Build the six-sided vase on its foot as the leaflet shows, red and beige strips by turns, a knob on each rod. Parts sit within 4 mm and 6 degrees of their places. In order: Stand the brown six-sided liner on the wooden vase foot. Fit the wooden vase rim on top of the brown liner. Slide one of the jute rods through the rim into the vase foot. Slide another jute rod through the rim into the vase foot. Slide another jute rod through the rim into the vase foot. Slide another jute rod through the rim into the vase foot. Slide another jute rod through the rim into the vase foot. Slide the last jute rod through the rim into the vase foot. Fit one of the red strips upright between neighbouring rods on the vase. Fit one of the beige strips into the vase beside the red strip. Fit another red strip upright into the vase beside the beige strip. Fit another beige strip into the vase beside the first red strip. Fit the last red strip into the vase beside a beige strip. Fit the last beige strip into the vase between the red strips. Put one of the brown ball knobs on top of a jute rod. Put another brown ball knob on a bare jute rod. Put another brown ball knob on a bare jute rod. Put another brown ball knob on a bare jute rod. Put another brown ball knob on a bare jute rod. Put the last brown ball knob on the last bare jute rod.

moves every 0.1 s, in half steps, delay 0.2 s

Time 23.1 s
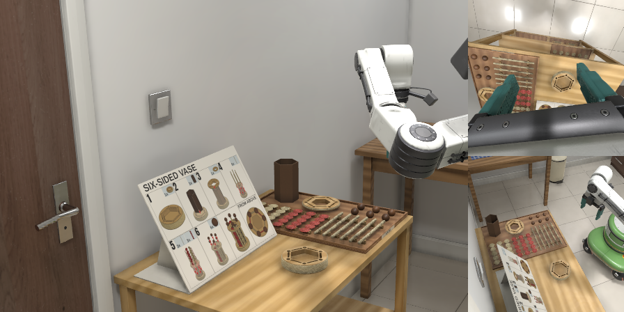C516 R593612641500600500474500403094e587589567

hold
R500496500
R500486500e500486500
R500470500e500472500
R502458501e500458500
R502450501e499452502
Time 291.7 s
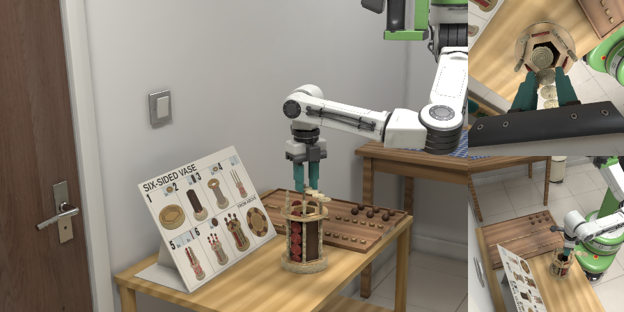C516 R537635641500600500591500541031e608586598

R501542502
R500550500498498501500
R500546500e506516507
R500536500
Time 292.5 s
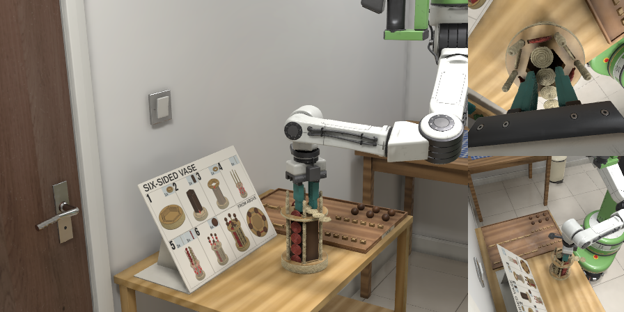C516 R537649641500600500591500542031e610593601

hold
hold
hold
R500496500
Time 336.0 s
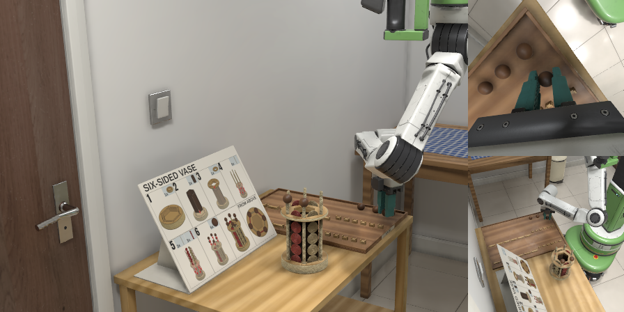C516 R605679711500600500544500410023e593612629

R445432445500480500500
R436436437500478500500
R434438436500478500500
R436438435500478500500
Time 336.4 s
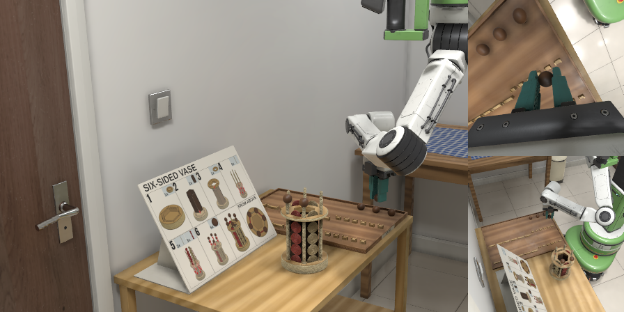C516 R594664700500600500556500417023e594602617

R436438437500478500500
R436438437500478500500
R434440436499478498500
R434440436498478501500e514448463
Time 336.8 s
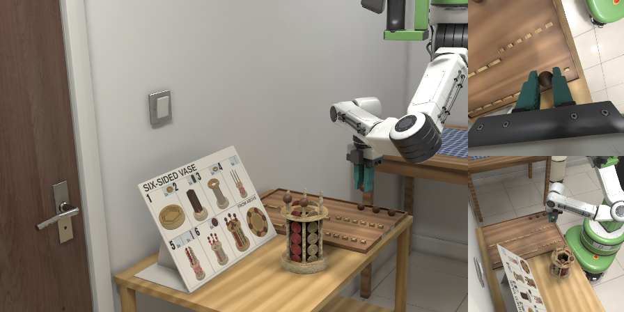C516 R582652688500600501567501426023e597593608

R436440435498478501500e513448467
R437442433500478500500e518452470
R438448428500478500500
R440458422500478500500
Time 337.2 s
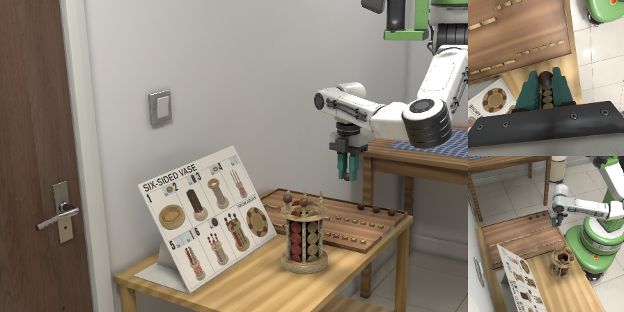C516 R567638673500600500580500439023e602580598

R442468415500476500500
R446480407500476500500e535474477
R452490406498478501500e534478480
R460500412498480501500e529486485
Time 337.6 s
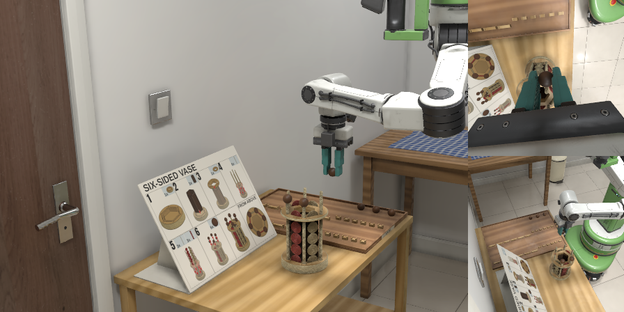C516 R554630654501600501589500454023e609574593

R469504422500482500500e528492488
R478504444501488502500
R486502465499494502500
R493502483498496501500
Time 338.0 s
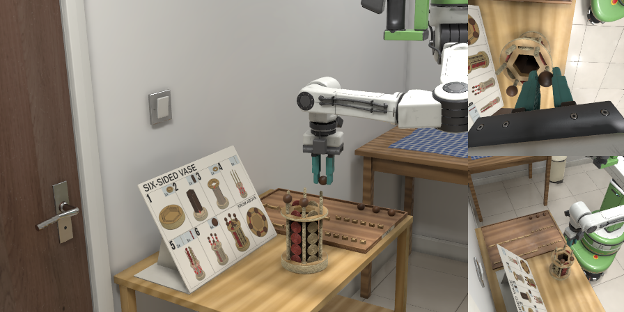C516 R547631638500600501594500465023e615572590

R498500492
hold
hold
hold
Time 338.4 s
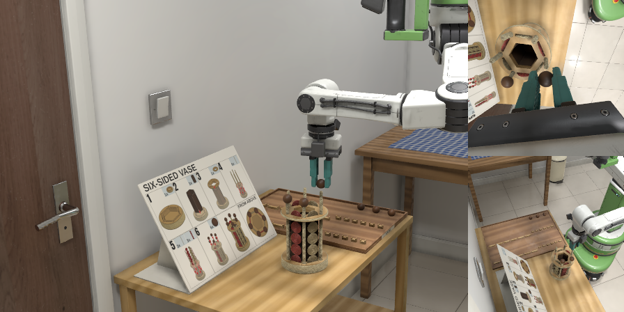C516 R546631636500600500594500467023e615572590

R500504500
R501510502
R501512502
R500510500
R502510499
R502512499
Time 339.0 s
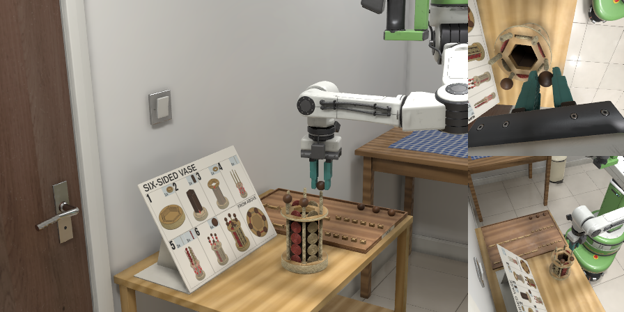C516 R546633636500600500594500467023e615573590

R500512500
R500512500
R501510502
R500510500
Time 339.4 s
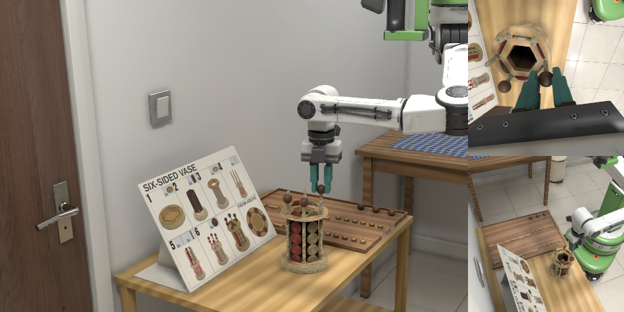C516 R546636636500600500594500467023e615575591

R500510500
R500512500
R500512500
R500512500
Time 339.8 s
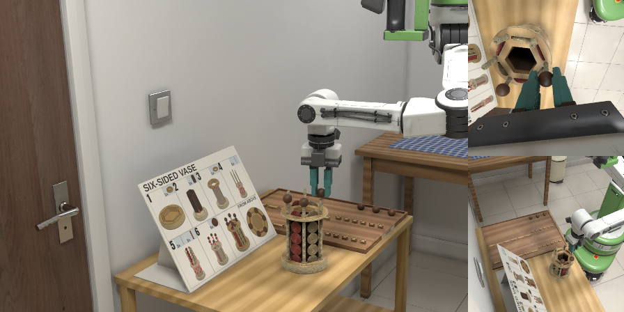C516 R546638636500600500594500467023e616576591

R500510500
R502510499
R502510501
hold
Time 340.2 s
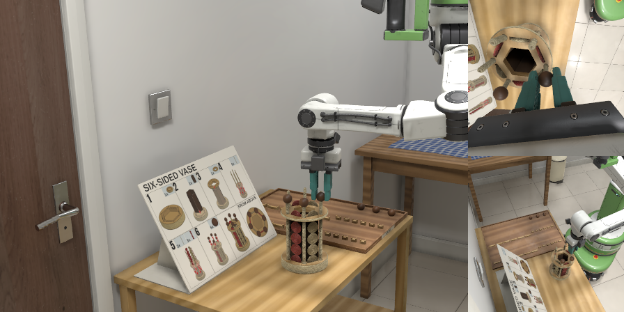C516 R546640636500600500594500467023e616577592

R498500501
hold
hold
R502500499500500500509
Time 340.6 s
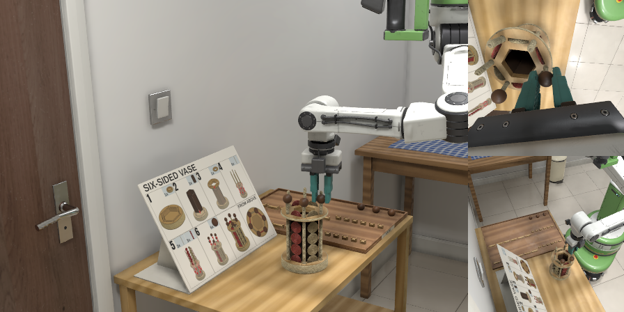C516 R546642636500600500594500467023e616578592

hold
hold
hold
hold
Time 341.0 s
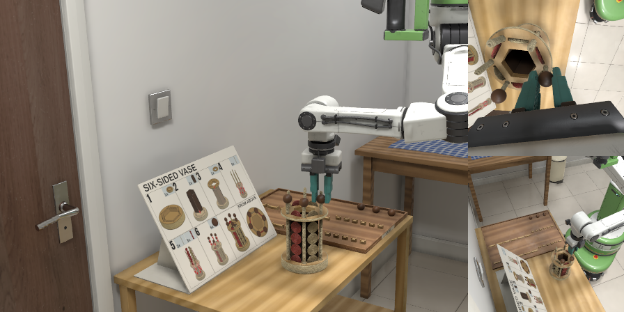C516 R546642636500600500594500467028e616578592

hold
R500492500
R500474500
R502456508500502500500e492474494
R510442526500504500503e486466494
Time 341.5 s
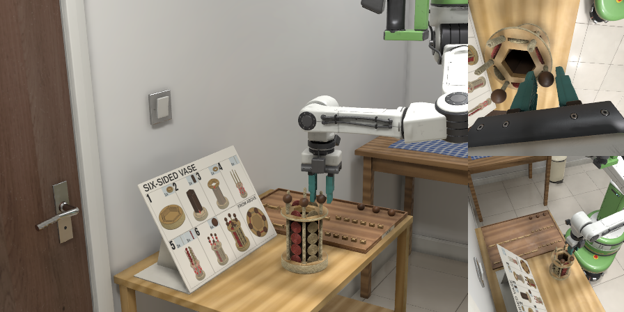C516 R546640636500600500594500467032e616577591

R516446549500510500500e480474497
R527470578500516500500e467492509
R535492598500520500500e457508519
R539502605500520500500e450512523
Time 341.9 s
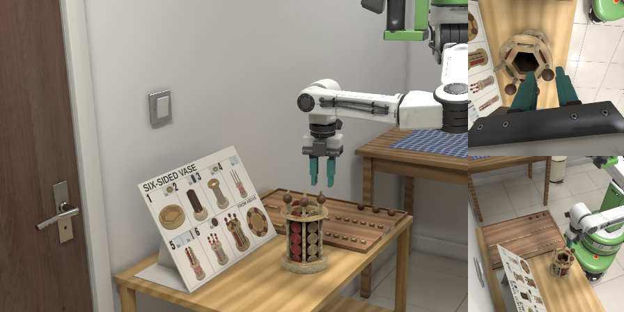C516 R549630643500600500593500462032e612572591

R543508604500520500500
R544516602502522499500
R547524599501522498500
R551532591499522498500e448534542
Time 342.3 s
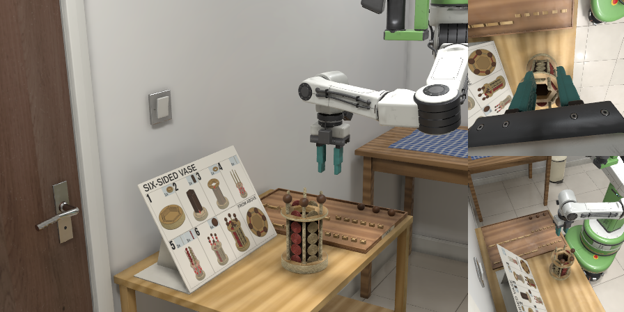C516 R557631666499600500586500449035e601576597

R557540588500522500500e452534543
R559546583502522499500
R559550581502522499500
R560554578500520500500
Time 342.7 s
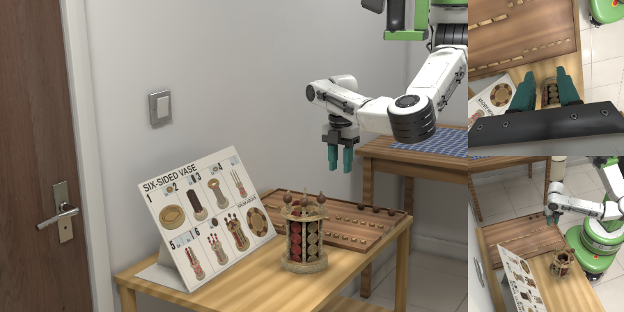C516 R569638685500600500576500435035e590584607

R560554578500520500500
R560552577500522500500e464546571
R560552577500522500500e467546574
R560554577502520499500e475548580
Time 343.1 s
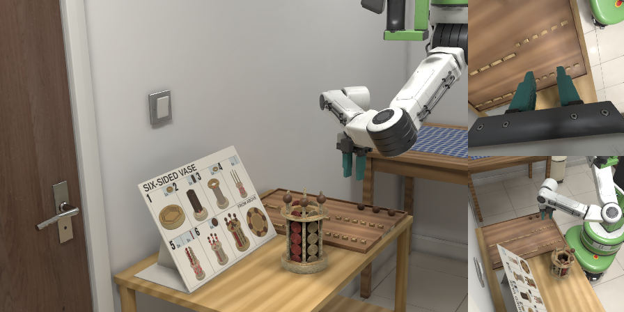C516 R580649700500600500567500426035e584593617

R560556577502520499500
R559558575500520500500
R553560568500518500500
R543564556502516499500
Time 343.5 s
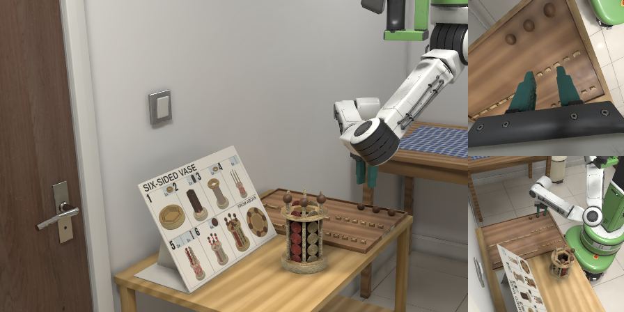C516 R594662718500600500553500415035e578606639

R530560539502510501500
R516548520501506502500
R506530507500502500500
R501512502
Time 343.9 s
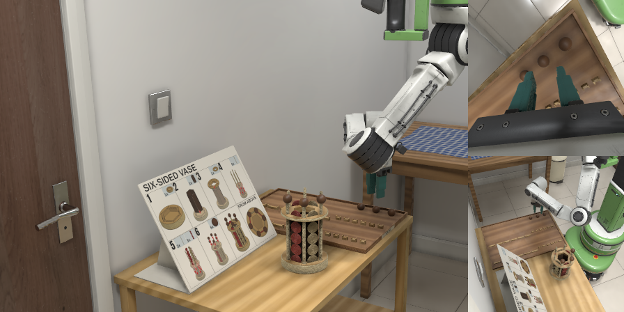C516 R602675729500600500544500410035e580613649

hold
hold
hold
R500500500
R500504500
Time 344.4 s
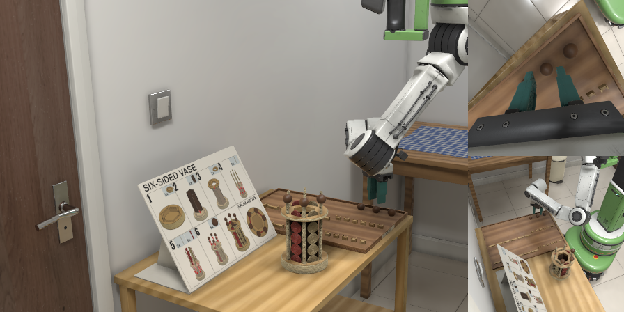C516 R602678729500600500544500410035e581614649

R499516498
R499528498e500500500
R499532498
R499528498
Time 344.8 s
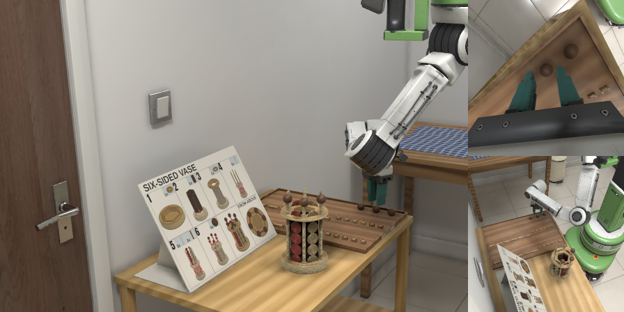C516 R602681729500600500544500410035e581614649

R500524500
R502516499
R502508499
R500502500
